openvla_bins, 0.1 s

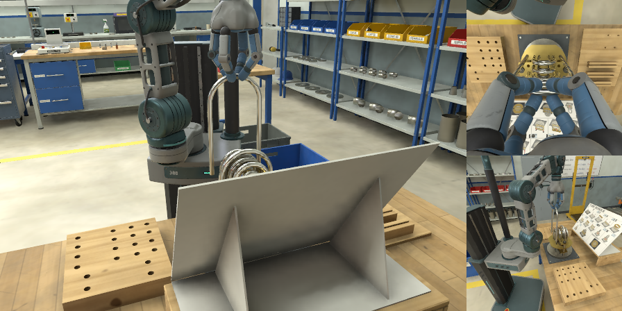R 4 -192 875, 2 92 38, 91 14 -39, 16, tips 0 -17 156, 17 0 157, 0 18 156, -18 0 157. Base. Camera 561, -2 -93 -37

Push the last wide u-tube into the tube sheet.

131 132 120 128 128 128 2 128 128 128 128 128 128 128 128 128 128 128 128 128 128 128
